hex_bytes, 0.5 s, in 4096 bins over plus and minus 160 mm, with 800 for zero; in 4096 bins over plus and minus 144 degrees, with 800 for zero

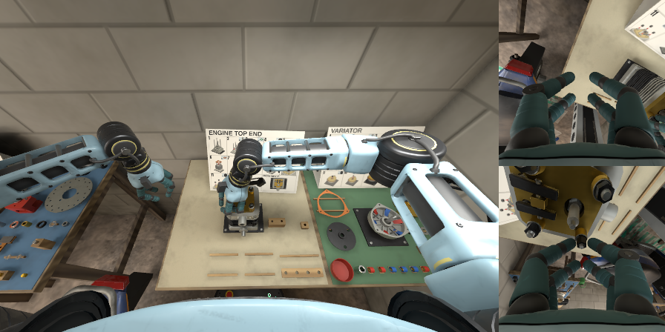R -70 503 234, -31 94 -12, 34 -1 -94, 15, tips 18 -16 131, 19 16 131, -19 9 129, -19 -10 129. L -285 475 268, 0 100 -1, 90 0 43, 19, tips 19 18 131, 19 -17 131, -19 -17 131, -19 17 131. Base. Head 0 52. Camera 1526, 0 79 62, 100 0 0

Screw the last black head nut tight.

85A8A47E26E28024DCD958007E580080080C80180084881C8007B98168037FC802800800800D31800800800800800800800800800800800800800800800800800
